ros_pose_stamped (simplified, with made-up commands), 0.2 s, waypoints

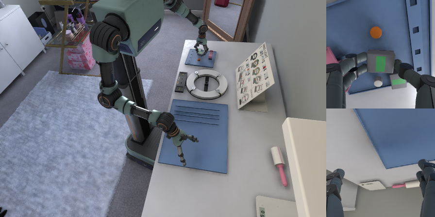R 470 -289 137, 55 0 -83, 0 100 0, 126, tips 0 -75 146, 12 74 147, -12 74 147. L 176 652 56, 0 0 -100, -99 14 0, 43, tips 0 30 145, 12 -30 147, -12 -30 146. Base. Camera 653 -770 1121, -35 53 -77, 88 46 -8
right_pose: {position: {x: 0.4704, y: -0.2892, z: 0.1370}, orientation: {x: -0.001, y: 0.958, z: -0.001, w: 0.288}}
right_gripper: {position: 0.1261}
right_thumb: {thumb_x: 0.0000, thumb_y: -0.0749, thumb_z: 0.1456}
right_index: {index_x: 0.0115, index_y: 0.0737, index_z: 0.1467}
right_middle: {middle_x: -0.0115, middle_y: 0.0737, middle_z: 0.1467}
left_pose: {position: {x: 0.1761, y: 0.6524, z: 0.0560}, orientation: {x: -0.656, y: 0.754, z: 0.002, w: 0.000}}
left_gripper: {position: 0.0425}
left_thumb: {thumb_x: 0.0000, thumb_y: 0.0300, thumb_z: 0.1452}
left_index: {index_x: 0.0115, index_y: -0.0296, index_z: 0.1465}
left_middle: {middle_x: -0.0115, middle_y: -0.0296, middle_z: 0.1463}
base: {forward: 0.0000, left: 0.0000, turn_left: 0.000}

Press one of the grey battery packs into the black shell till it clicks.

right_pose: {position: {x: 0.4702, y: -0.2894, z: 0.1371}, orientation: {x: 0.001, y: 0.958, z: 0.002, w: 0.287}}
right_index: {index_x: 0.0115, index_y: 0.0736, index_z: 0.1468}
right_middle: {middle_x: -0.0115, middle_y: 0.0736, middle_z: 0.1468}
left_pose: {position: {x: 0.1928, y: 0.5974, z: 0.1060}, orientation: {x: -0.602, y: 0.798, z: 0.001, w: 0.000}}
left_gripper: {position: 0.0287}
left_thumb: {thumb_x: 0.0000, thumb_y: 0.0128, thumb_z: 0.1403}
left_index: {index_x: 0.0115, index_y: -0.0149, index_z: 0.1427}
left_middle: {middle_x: -0.0115, middle_y: -0.0166, middle_z: 0.1434}
base: {forward: 0.0002, left: 0.0001, turn_left: 0.000}
